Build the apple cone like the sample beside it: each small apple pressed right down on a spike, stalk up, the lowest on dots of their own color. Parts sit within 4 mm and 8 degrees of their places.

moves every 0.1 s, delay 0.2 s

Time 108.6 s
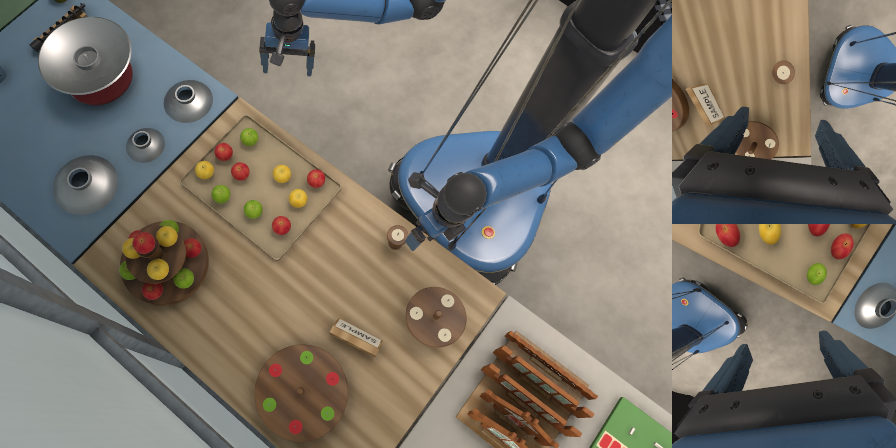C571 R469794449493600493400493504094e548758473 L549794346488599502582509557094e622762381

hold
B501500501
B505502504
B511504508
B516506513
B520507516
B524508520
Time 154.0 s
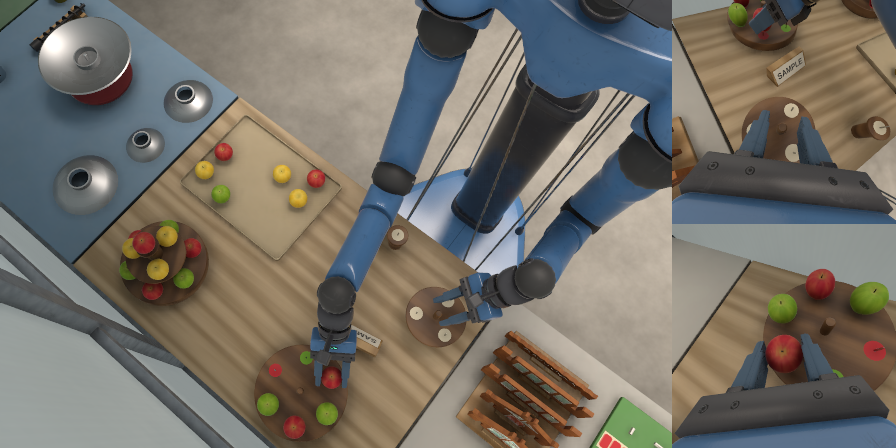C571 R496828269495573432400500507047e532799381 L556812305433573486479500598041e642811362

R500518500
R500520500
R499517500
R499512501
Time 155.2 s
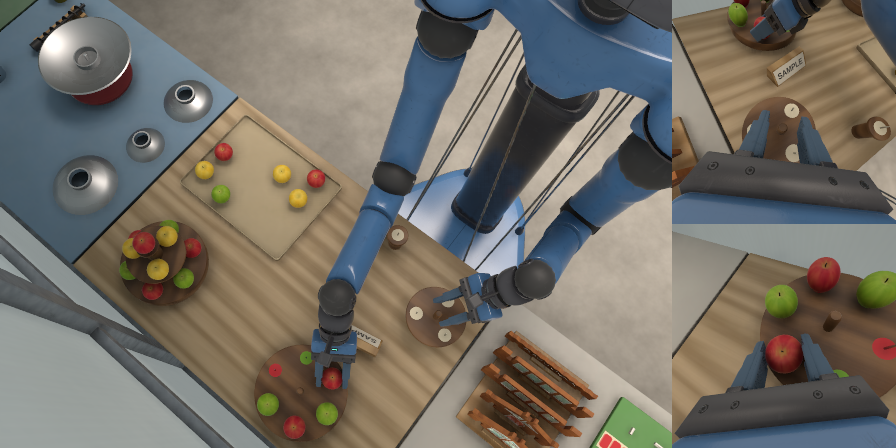C571 R496832269495573432400500507048e532799381 L556812305433573486479500598041e642811362

hold
hold
R500500500
hold
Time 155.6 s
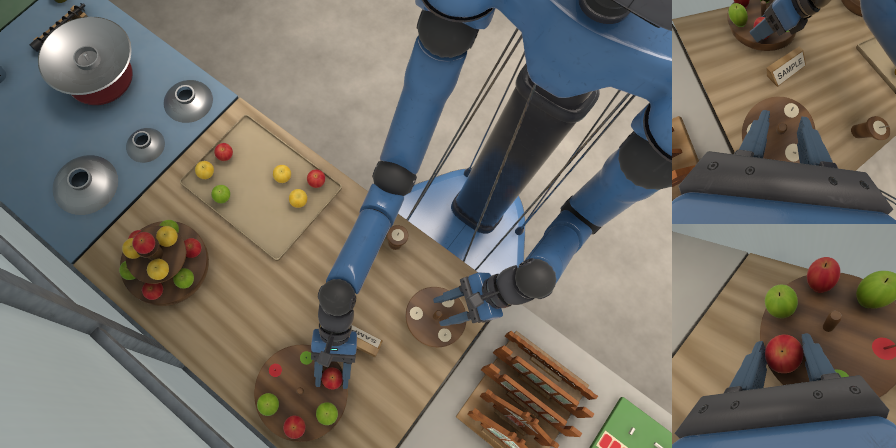C571 R496832269495573432400500507057e532799381 L556811305433573486479500598041e642811362

R501498500
R501492500
R500483501
R498468504500502500500
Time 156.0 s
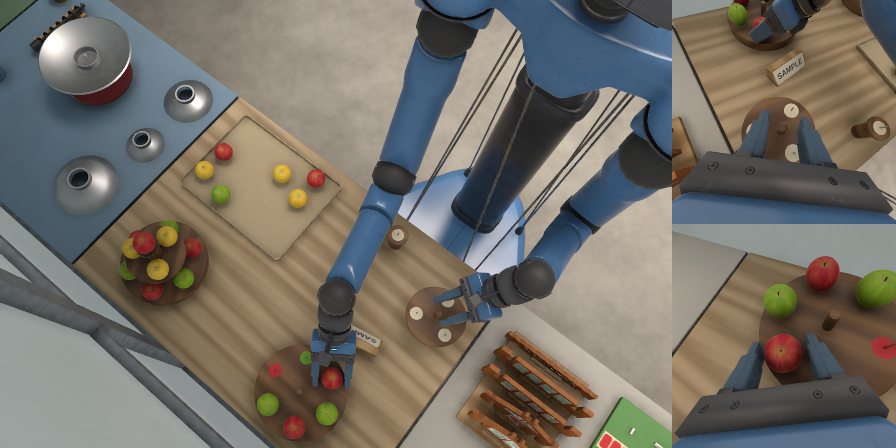C571 R496832269495573432400500507061e532799381 L556812305433573486479500598041e642811362

R494459511500505500500
R487470527499507500500
R479487542499509500500
R475497550500510500500
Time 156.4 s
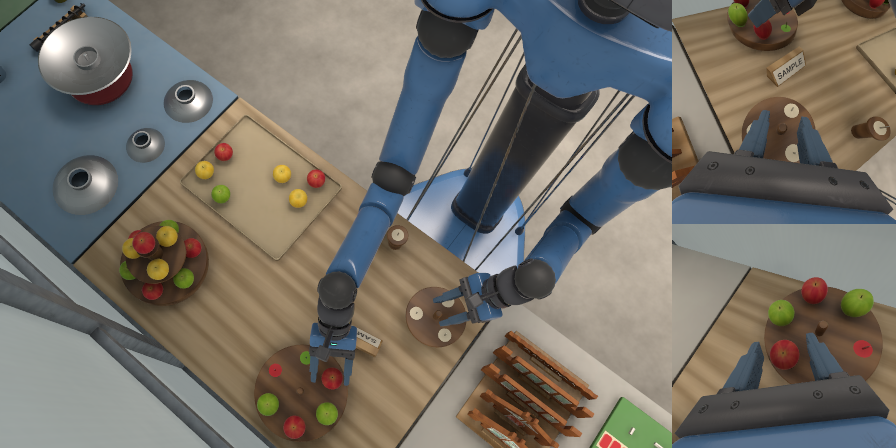C571 R495820271493573432401500511061e532799381 L556812305433573486479500598041e642811362

R475500551500510500500
R475501551500511500500
R474501552500511501500
R474501552500511501500
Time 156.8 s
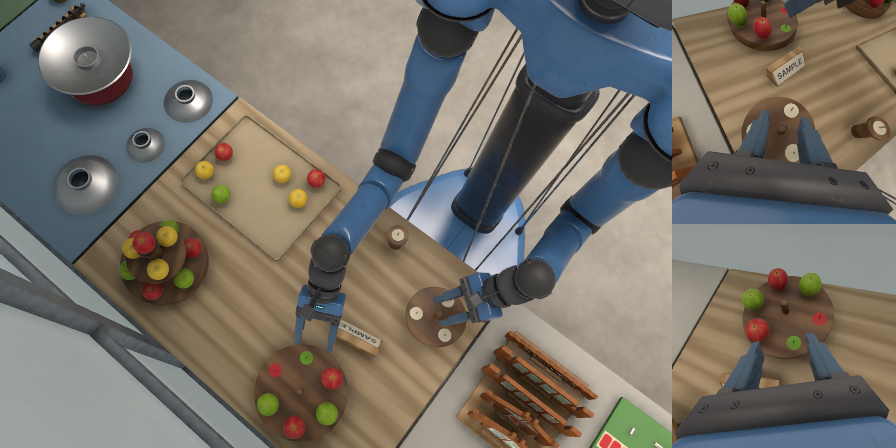C571 R485816291483572433403500524061e533805393 L556812306433573486479500598041e642811362

R475501551500511500500
R475501552500512500500
R475501552500512501500
R475501552500512501500
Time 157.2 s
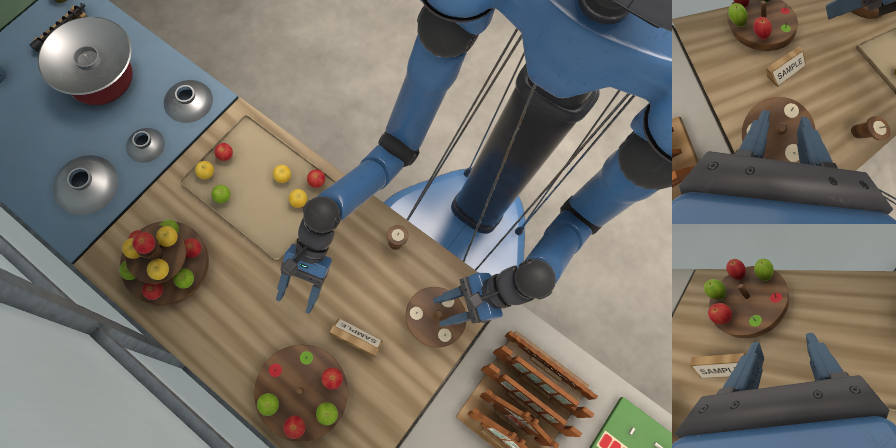C571 R474816314472572437408499540061e537809406 L556812305433573486479500598041e642811362

R475501552500513500500
R475501552500513500500
R474500552500513500500
R474500552500513501500
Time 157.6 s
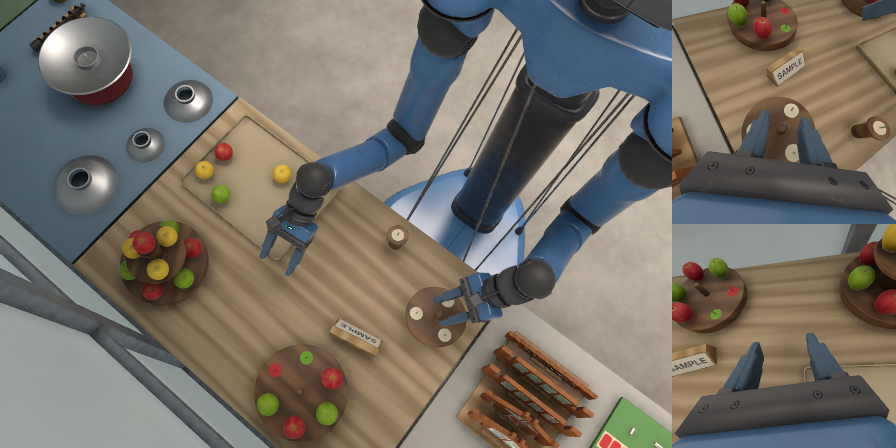C571 R462816339459571443419499558061e543811417 L556812305433573486479500598041e642811362

R475501552500513501500
R475501552500514500500
R475500552500514500500
R475500552500513501500
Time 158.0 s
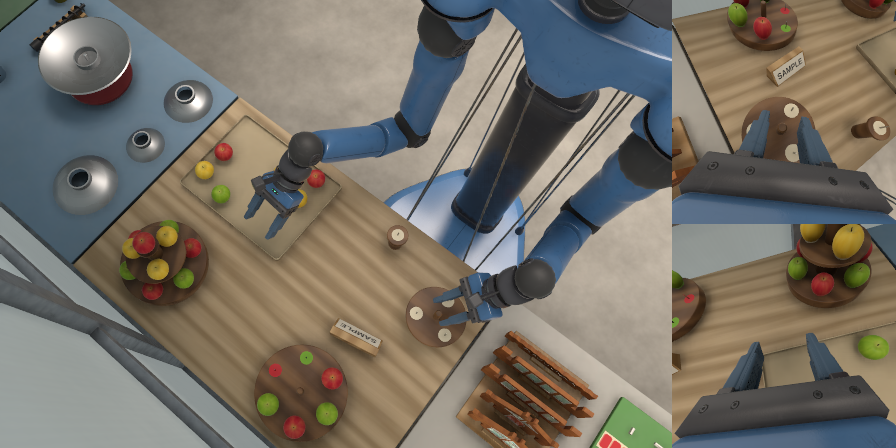C571 R452816359449571451430499571061e545811420 L556812305433573486479500598041e642811362

R475500552500513501500
R475500553500514500500
R475500553500514500500
R475501553500513501500
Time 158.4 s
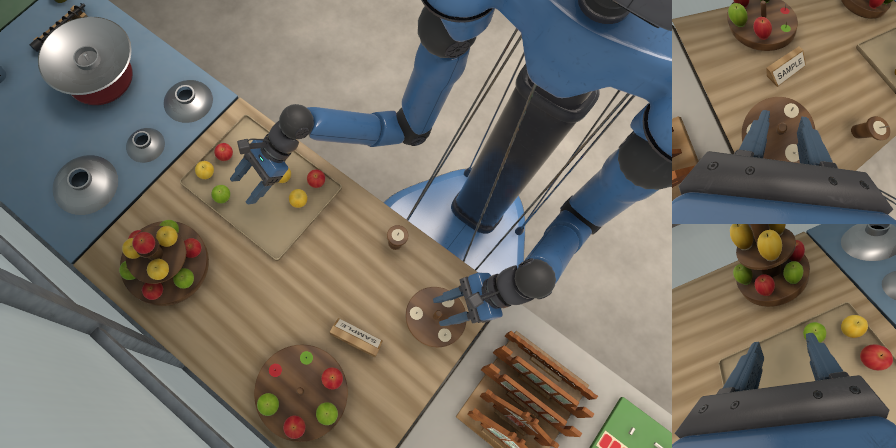C571 R441816382440570461445500584061e545811421 L556812305433573486479500598041e642811362

R476502552500513501500
R478509547500512500500
R482517539500511500500
R489520523501508501500
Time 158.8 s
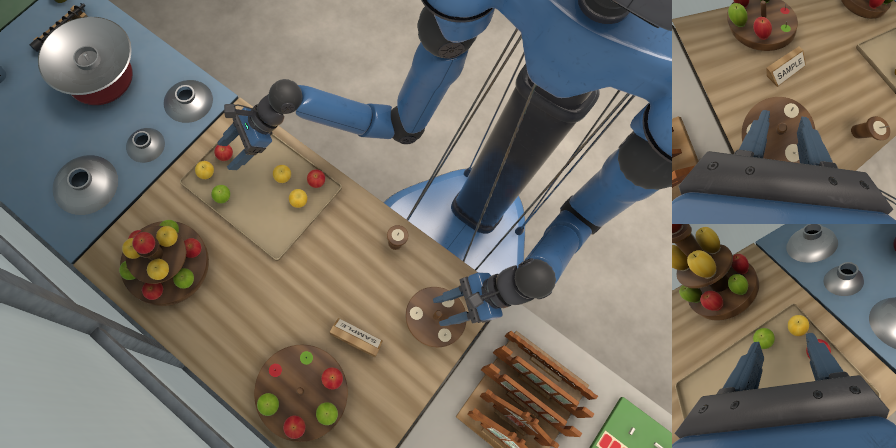C571 R430816405433570473463500593061e541811422 L556812305433573486479500598041e642811362

R496518508501504501500
R500511500
hold
hold
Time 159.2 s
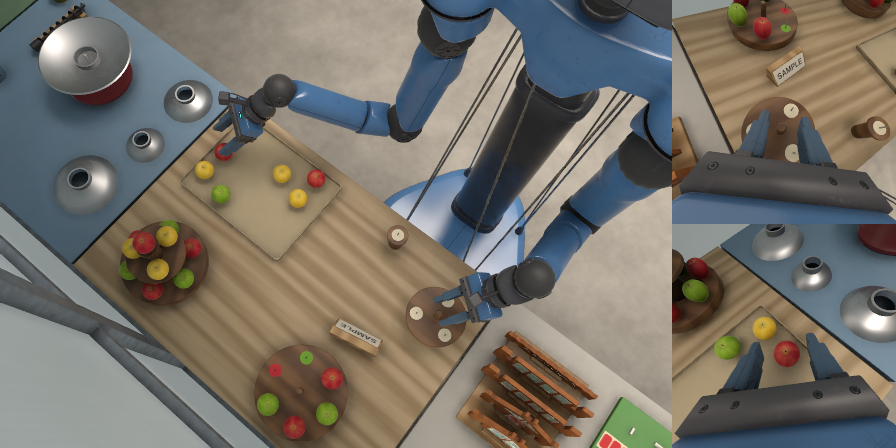C571 R425824416430569481474500596061e541811423 L556812306433573486479500598041e642811362

hold
R499505500
R498512500
R496519499
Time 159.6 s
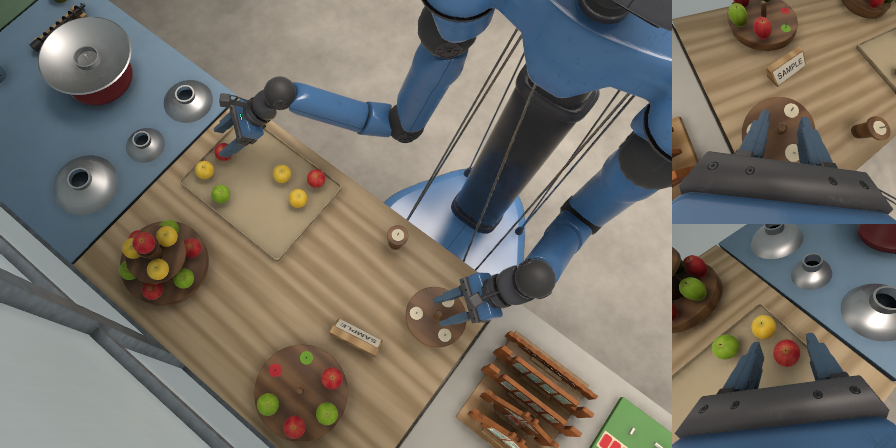C571 R425825416430569482474499597061e541811423 L556812305433573486479500598041e642811362

R495524499
R496521499
R497514499
R499507500
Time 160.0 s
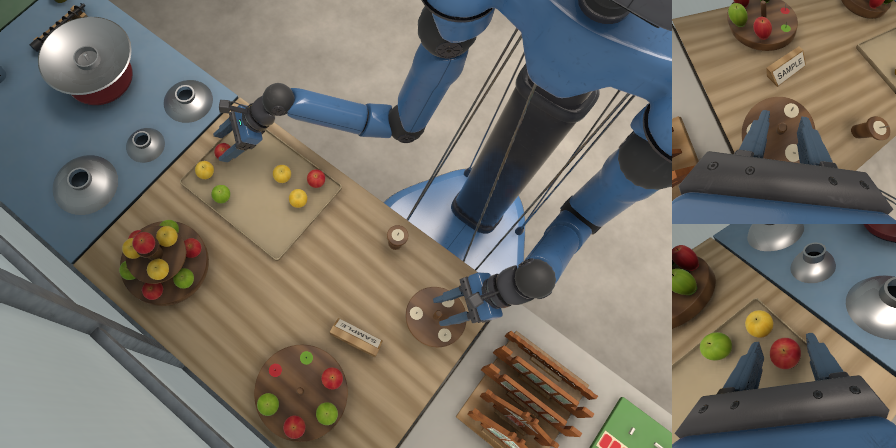C571 R424833416430569482474500597061e542811423 L556812305433573486479500598041e642811362

R500502500
hold
R500499500500500500481
hold
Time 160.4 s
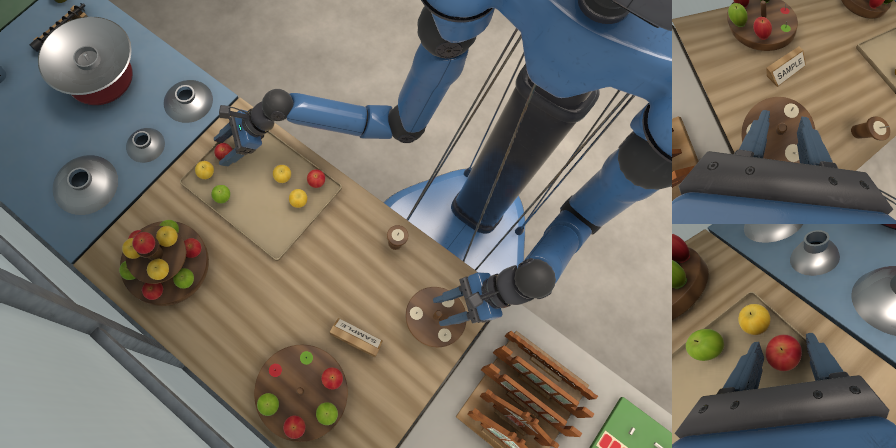C571 R423837415430569482474500597061e542811423 L556812305433573486479500598041e642811362

hold
hold
hold
hold
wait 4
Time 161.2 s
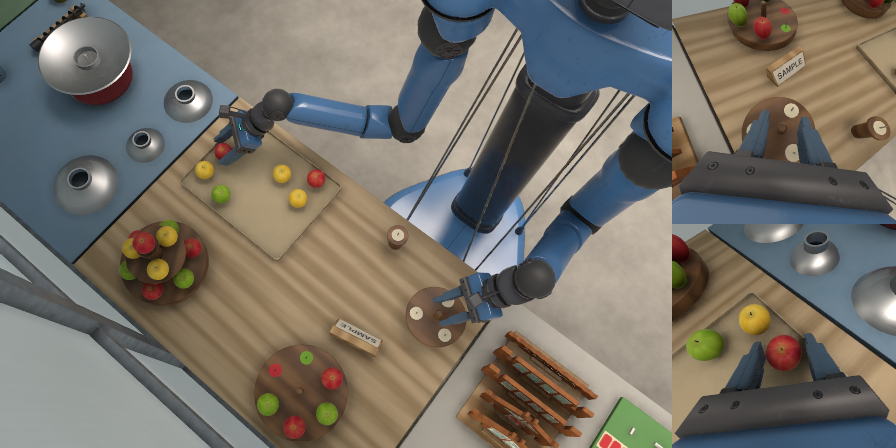C571 R423837415430569481474500597050e542811423 L556812305433573486479500598041e642811362

R500498500
R500492499500500500495
R501484496
R504474484500497500500
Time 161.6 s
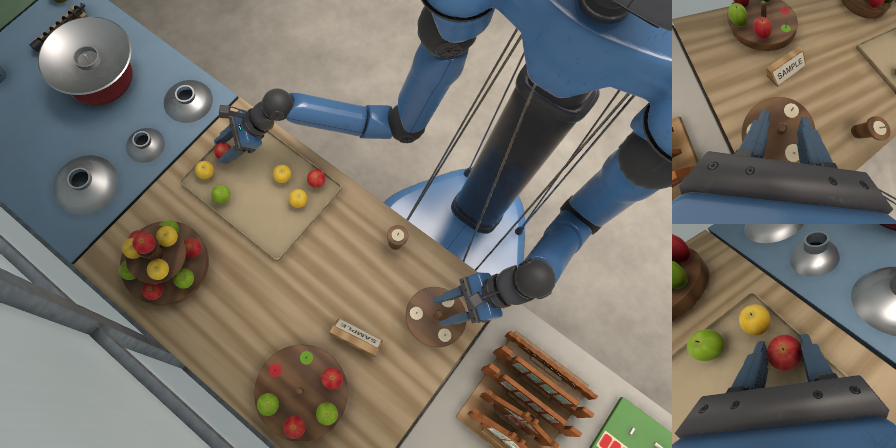C571 R423836415430569482474500597047e542811423 L556812305433573486479500598041e642811362

R508468471500493500500
R511472459500490500500
R513481451499489500500
R514488447499488500500
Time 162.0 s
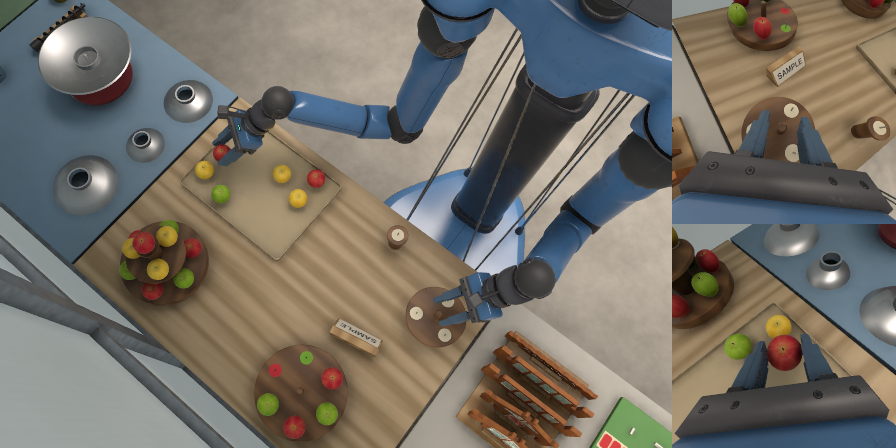C571 R425825406432569477468499595047e541811423 L556812305433573486479500598041e642811362

R514493446500488500500
R514497446500488500500
R515499446500488500500
R516500446499488499500
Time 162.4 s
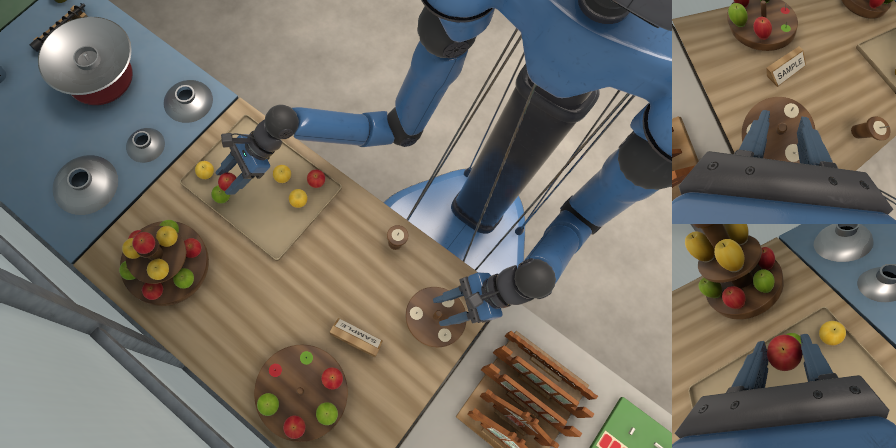C571 R431820383437569466452499588047e540811421 L556812305433573486479500598041e642811362

R516500446499488499500
R515500446500488500500
R515499446500489500500
R515500447499489500500
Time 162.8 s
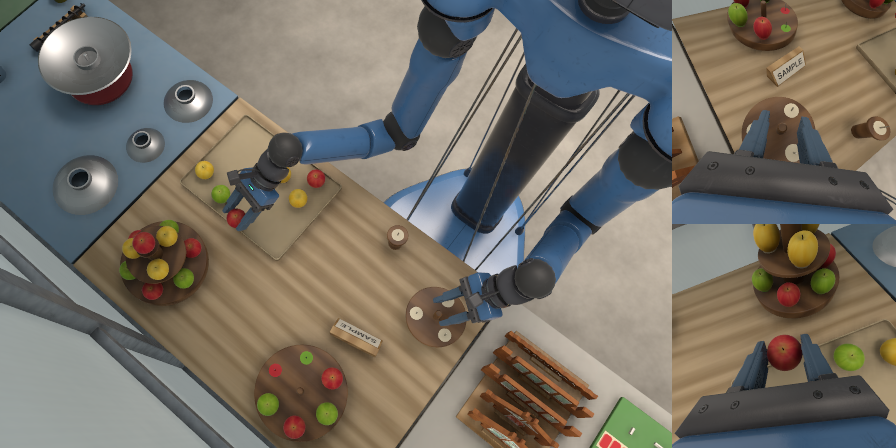C571 R438820359444570455437500578047e538810417 L556812305433573486479500598041e642811362

R515500446499488500500
R515499447500488500500
R515499447500488500500
R515499447500488500500
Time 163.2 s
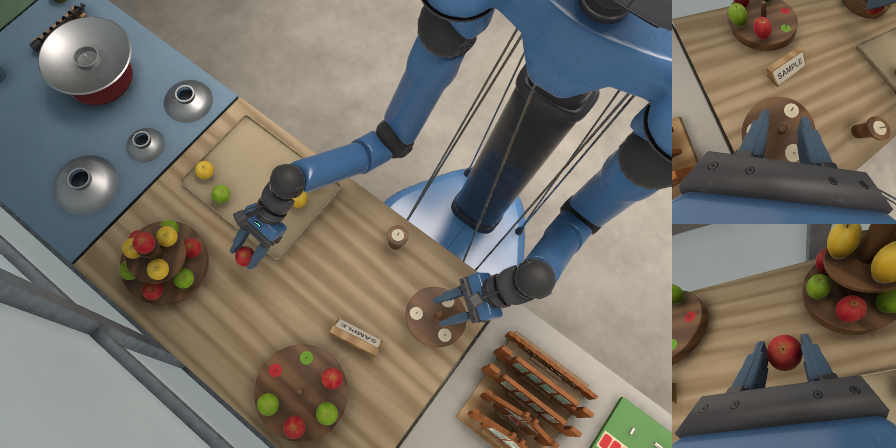C571 R445820335453570446424500565047e534809411 L556812305433573486479500598041e642811362

R516499447499489500500
R516499447499489500500
R516500447500488500500
R515499447500488500500
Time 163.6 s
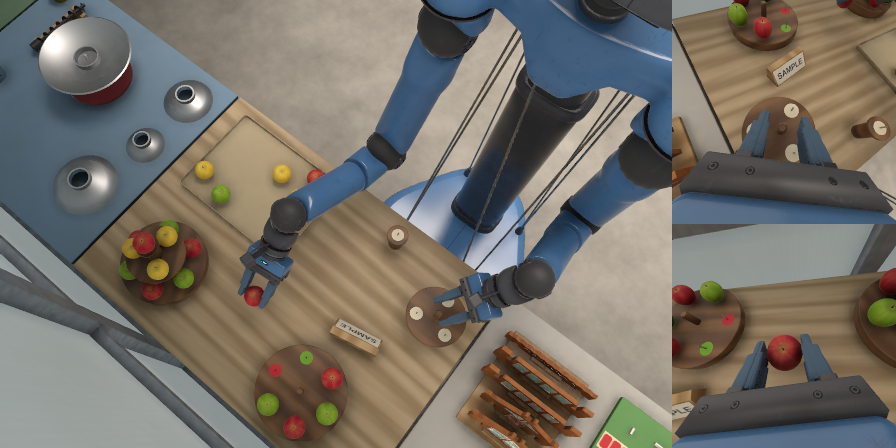C571 R452820312463569438414500552047e529806402 L556812305433573486479500598041e642811362

R515499448500489500500
R515499450499489500500
R514499453499490500500
R510499465500492500500
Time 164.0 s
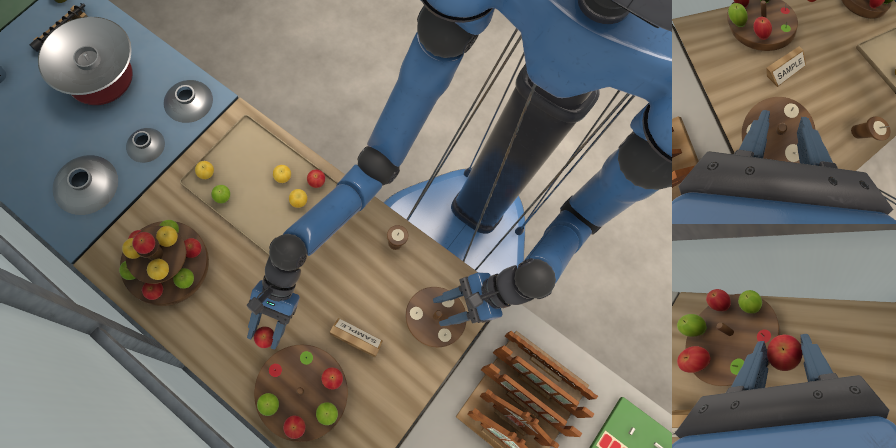C571 R459820288474570433407500536047e523800389 L556812305433573486479500598041e642811362

R506499478500495500500
R502499491
R501499498
R500500501
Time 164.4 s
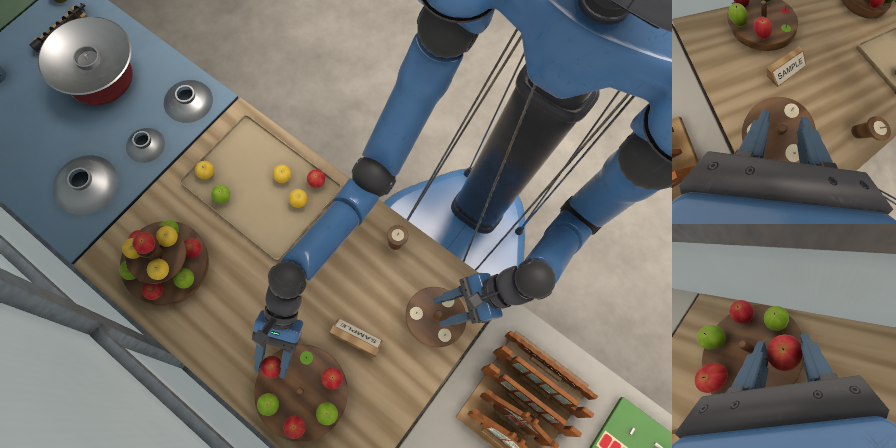C571 R463820274481570431403500526047e520794379 L556812305433573486479500598041e642811362

hold
hold
hold
R500508501
R501517501
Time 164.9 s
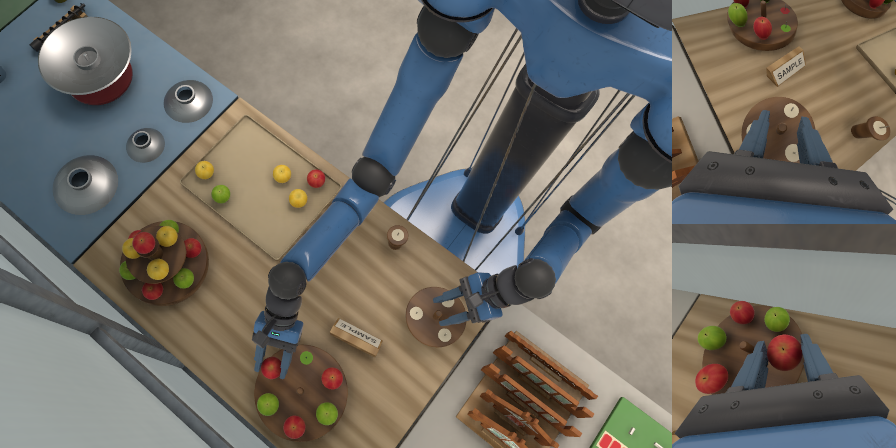C571 R463820274481569431403500526047e520794379 L556812305433573486479500598041e642811362

R501520501
R500519500
R500519499
R500518499
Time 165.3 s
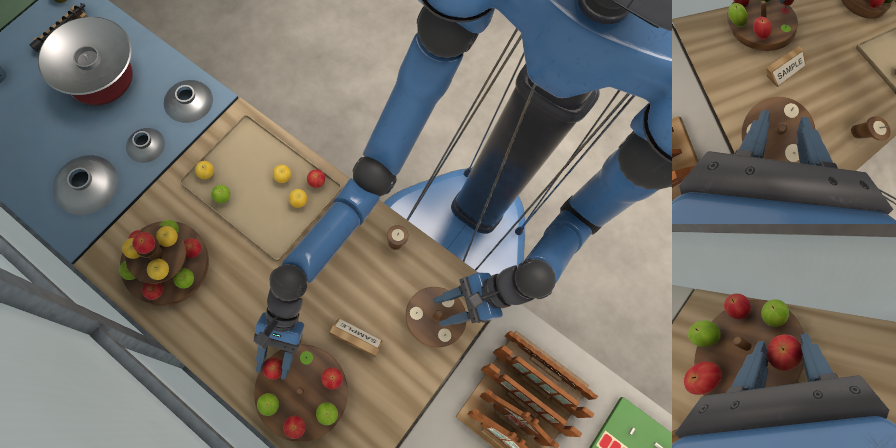C571 R463826275481569431403500526047e520795380 L556812305433573486479500598041e642811362

R500517500
R499520500
R499516500
R499511500
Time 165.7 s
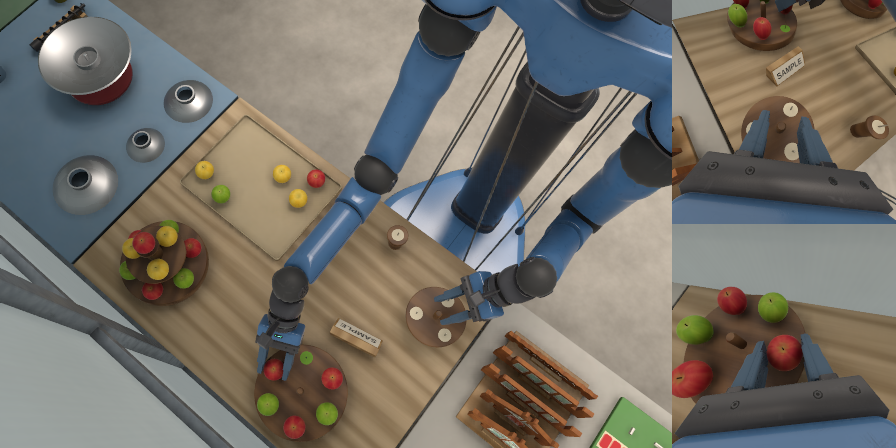C571 R463830274480568429403499526047e521795380 L556811306433573486479500598041e642811362

R500504501
R500498501
R500496501
hold
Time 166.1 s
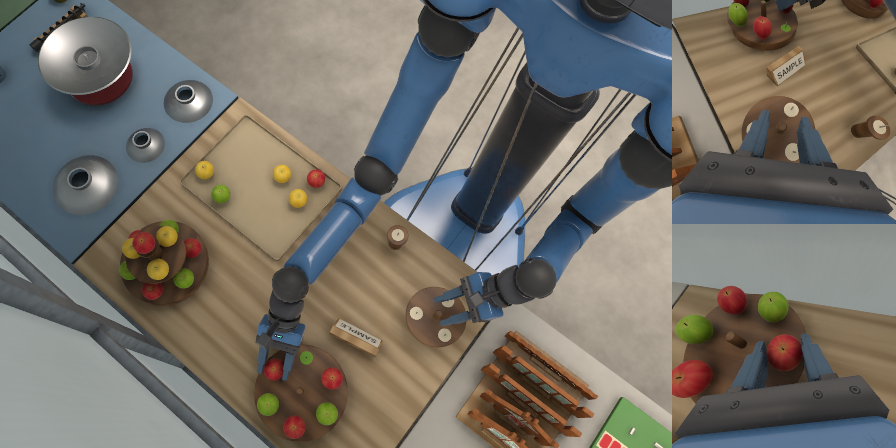C571 R463830274481568430403499526047e521795381 L556812305433573486479500598041e642811362

hold
R499498500
R499500501500500500514
hold
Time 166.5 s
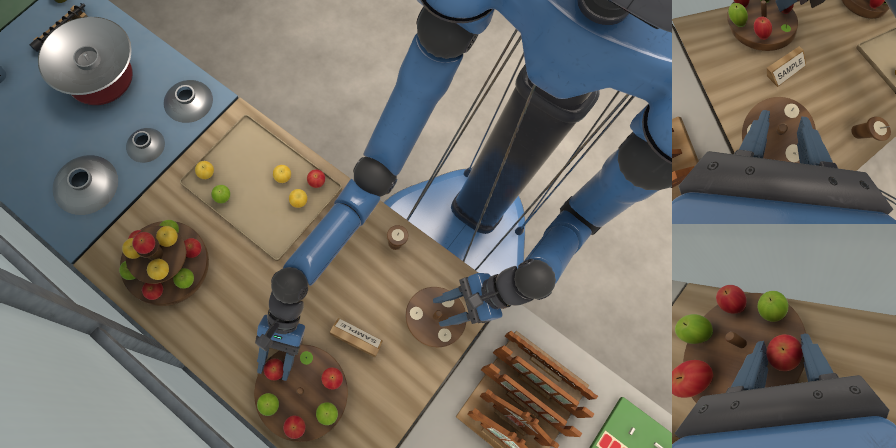C571 R463830274481570431403499526047e521795380 L556812305433573486479500598041e642811362

hold
hold
hold
R501500500
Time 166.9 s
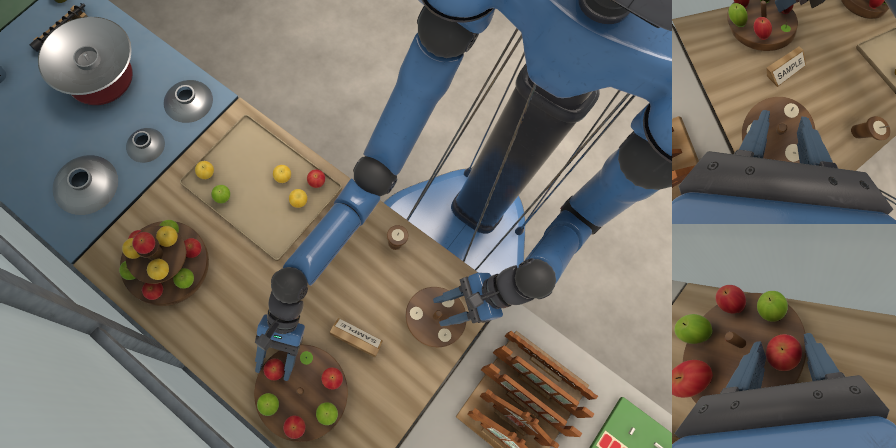C571 R463830275481570431403499526061e521795380 L556812305433573486479500598041e642811362

R501498500
R501492500
R500483500
R498468503500502500500
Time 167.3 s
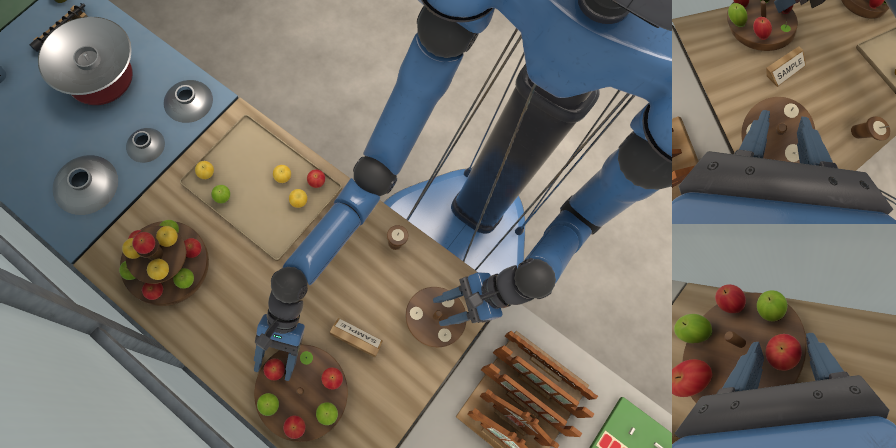C571 R463830275481570431403499526061e521795380 L556812305433573486479500598041e642811362

R496459510500504500500
R491469527500505500500
R485486544500506499500
R482496552500506499500
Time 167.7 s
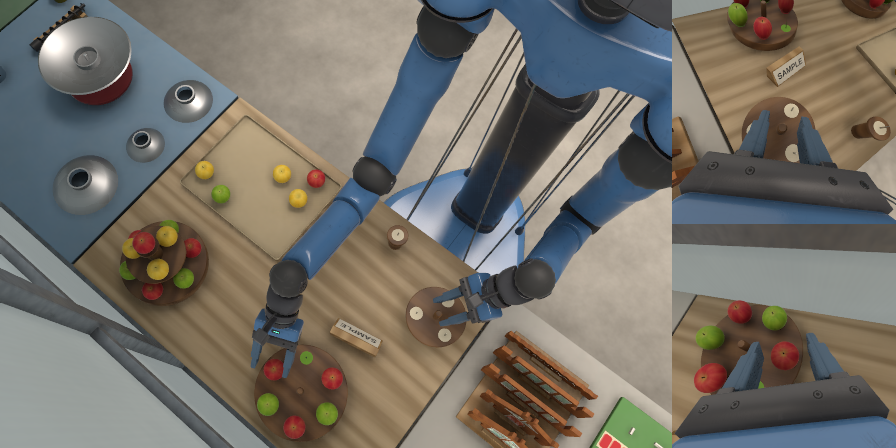C571 R462818277479570431404499529061e520795380 L556812305433573486479500598041e642811362

R482499553500506500500
R482501553500507500500
R482501553500507500500
R482501553500506500500
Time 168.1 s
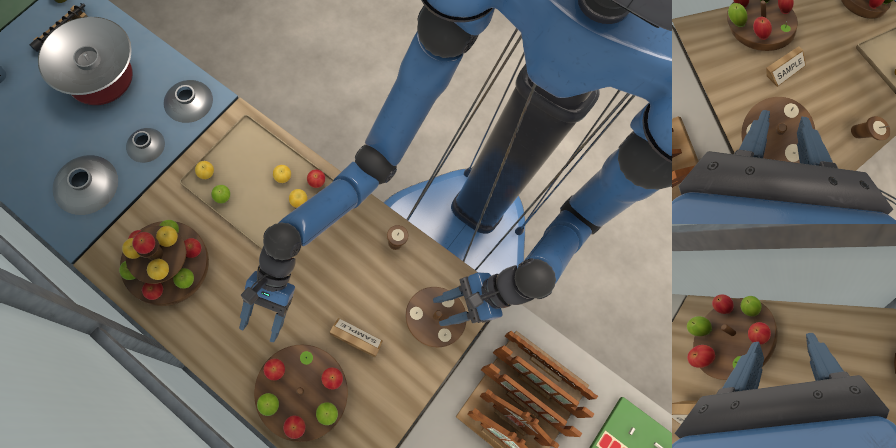C571 R455814297473570433407500537061e522801391 L556812306433573486479500598041e642811362

R482501553500506500500
R482500553500507500500
R482500552500507500500
R482501552501506500500
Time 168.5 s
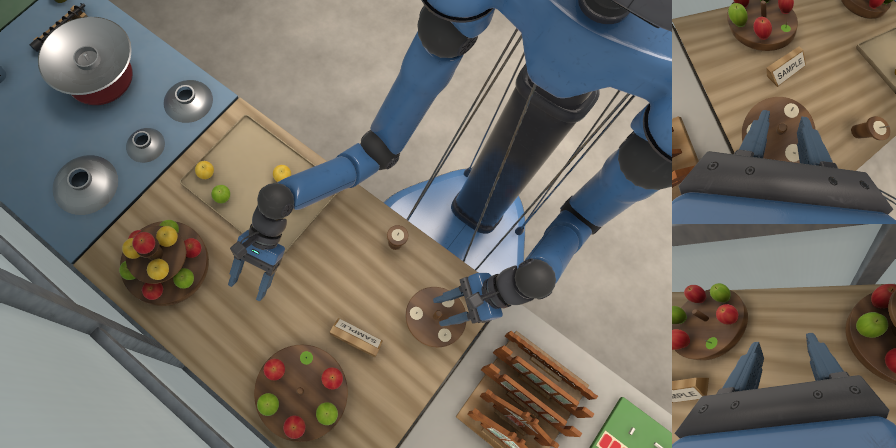C571 R447814321467569436411500546061e525805403 L556812305433573486479500598041e642811362

R482500552501506500500
R482500553500507500500
R482500553500507500500
R482500553500506500500
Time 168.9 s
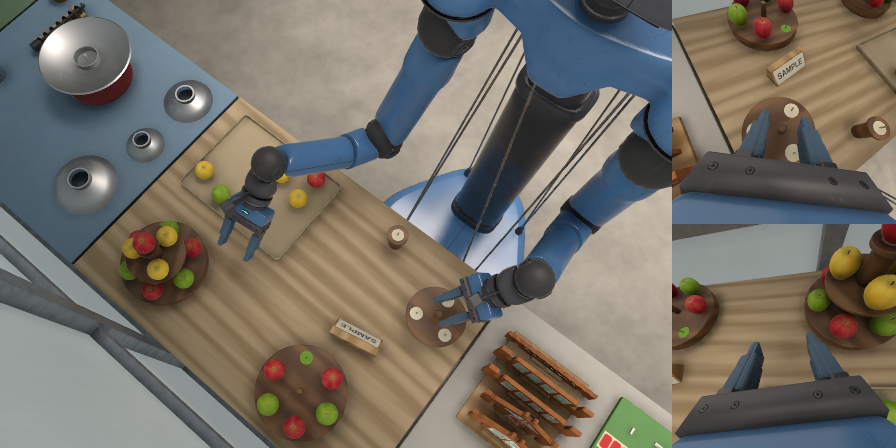C571 R439814344461570440416500555061e527808411 L556812305433573486479500598041e642811362

R482500552500506500500
R482500552501507500500
R483503550501507500500
R486517540500506500500
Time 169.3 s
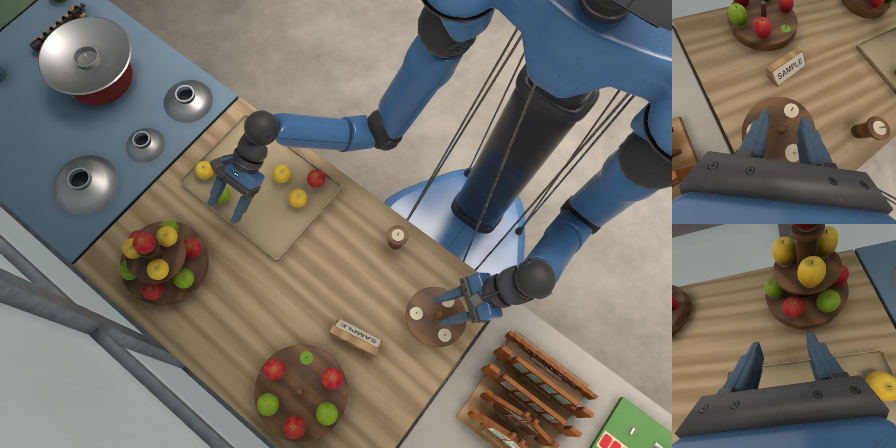C571 R431814367455569443422501563061e528808417 L556812305433573486479500598041e642811362

R491531527500506500500
R496530513500505500500
R499521504501503501500
R500511500
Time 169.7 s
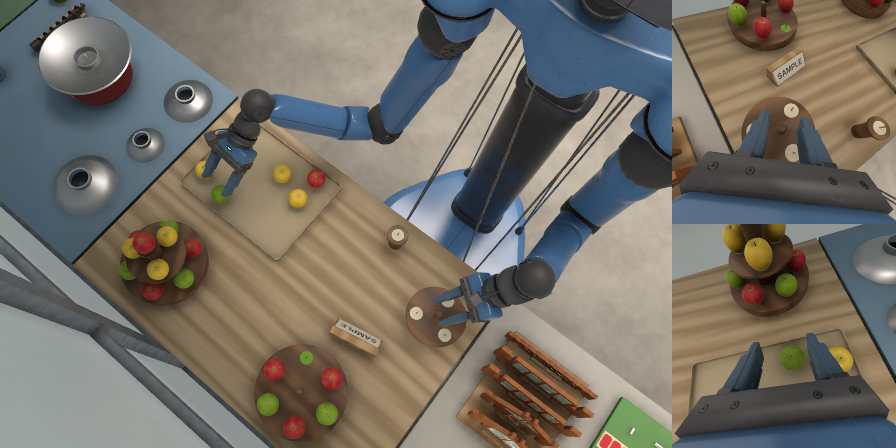C571 R425821385450569448428501570061e529809421 L556812306433573486479500598041e642811362

hold
hold
hold
R499505499
